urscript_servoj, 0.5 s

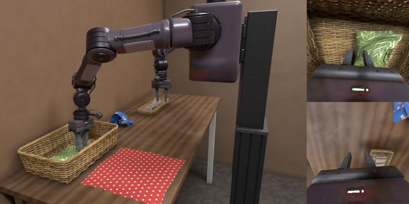R joints 97 64 -118 116 -69 -6 40, 390 -282 118, -1 0 -100, 99 17 0, 40. L joints 85 23 -124 62 -63 5 -46, 563 250 35, 0 17 -99, 0 99 17, 32. Torso joints 778. Base. Camera -85 927 489, 39 -88 -29, -92 -39 -3
servoj([1.6877, 1.1119, -2.0622, 2.0189, -1.1987, -0.1132, 0.6994]) # right
rq_move(161) # right
servoj([1.4919, 0.4008, -2.1563, 1.0883, -1.0989, 0.0832, -0.8107]) # left
rq_move(180) # left
set_torso([0.778])
set_base([0.000, 0.000, 0.0000])

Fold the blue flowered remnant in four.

servoj([1.6822, 1.1098, -2.0647, 2.0156, -1.1924, -0.1173, 0.6975]) # right
servoj([1.5415, 0.4705, -2.1106, 1.1836, -1.0867, 0.1256, -0.8046]) # left
rq_move(169) # left
set_torso([0.781])
